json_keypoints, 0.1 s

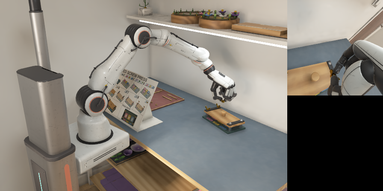R 736 -299 152, 2 -3 -100, 35 -94 4, 0, tips 24 51 155, 26 80 157, 9 64 89, -14 61 79, -31 59 73. Base. Camera -638 -951 799, 68 62 -38, 67 -74 -1
{"arm": {"points": [733.7, -294.9, 271.7, 732.1, -289.8, 151.4, 739.1, -308.5, 152.2], "thumb": [23.9, 51.1, 155.0], "index": [25.7, 80.1, 157.0], "middle": [9.1, 63.9, 88.7], "ring": [-14.3, 61.2, 79.4], "little": [-31.0, 59.1, 72.5]}, "base": [0.0, 0.0, 0.000]}

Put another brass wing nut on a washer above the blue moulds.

{"arm": {"points": [735.6, -301.9, 271.8, 733.9, -296.8, 151.5, 741.0, -315.4, 152.3], "thumb": [24.9, 60.0, 151.0], "index": [27.1, 72.1, 153.0], "ring": [-14.5, 61.6, 78.7], "little": [-30.4, 59.0, 72.8]}, "base": [0.1, 0.1, 0.000]}
